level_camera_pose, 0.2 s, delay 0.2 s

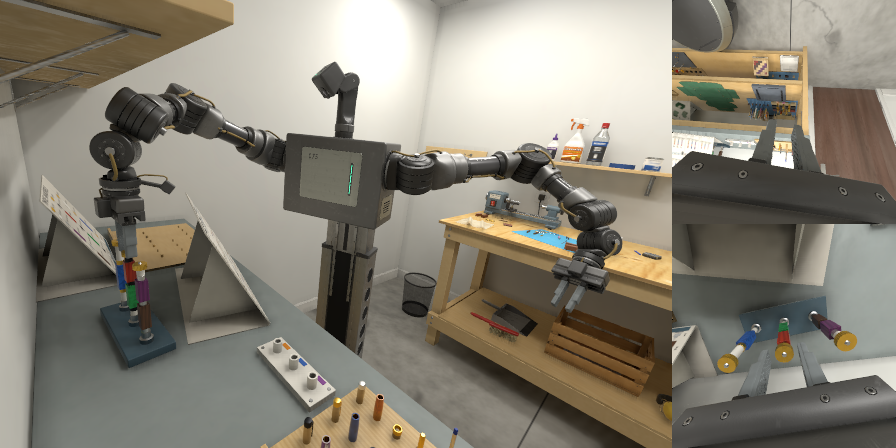R -426 272 612, 0 100 0, 74 0 -67, 38. L 634 366 708, -55 74 -38, 51 -7 -86, 22. Base. Camera 1341, 3 28 96, 100 -9 0
R394568403500600500574500433038 L659592427445574462551493414022 B500500500

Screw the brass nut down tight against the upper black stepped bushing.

R396566415499600493582497443045
